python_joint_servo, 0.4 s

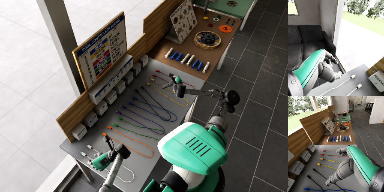R joints 150 86 -111 132 -128 103 -42, 495 -400 264, 70 1 -71, 1 -100 0, 96, tips 15 -12 123, 21 106 124, 4 106 125, -13 107 122, -28 104 102. L joints 150 57 -126 134 -119 102 -8, 511 274 198, 69 0 -72, 0 -100 0, 17, tips 15 -25 125, 15 -69 126, 6 -44 75, -10 -40 66, -22 -39 60. Torso joints 160. Base. Camera -1 429 1353, 40 -46 -79, -76 -65 0
right.servo_j([2.609, 1.509, -1.944, 2.312, -2.238, 1.794, -0.729])
right.gripper.move(0.096)
right.move_thumb(0.015, -0.012, 0.123)
right.move_index(0.021, 0.106, 0.124)
right.move_middle(0.004, 0.106, 0.125)
right.move_ring(-0.013, 0.107, 0.122)
right.move_little(-0.028, 0.104, 0.102)
left.servo_j([2.621, 1.001, -2.193, 2.335, -2.074, 1.787, -0.144])
left.gripper.move(0.017)
left.move_thumb(0.015, -0.025, 0.125)
left.move_index(0.015, -0.069, 0.126)
left.move_middle(0.006, -0.044, 0.075)
left.move_ring(-0.010, -0.040, 0.066)
left.move_little(-0.022, -0.039, 0.060)
torso.move(0.160)
base.move(0.000, 0.000, 0.000)

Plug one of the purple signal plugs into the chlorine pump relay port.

right.servo_j([2.608, 1.516, -1.945, 2.310, -2.242, 1.788, -0.735])
left.servo_j([2.619, 0.991, -2.190, 2.331, -2.068, 1.790, -0.139])
left.move_index(0.015, -0.070, 0.126)
left.move_middle(0.006, -0.043, 0.075)
left.move_little(-0.021, -0.039, 0.060)
base.move(0.004, -0.016, 0.006)
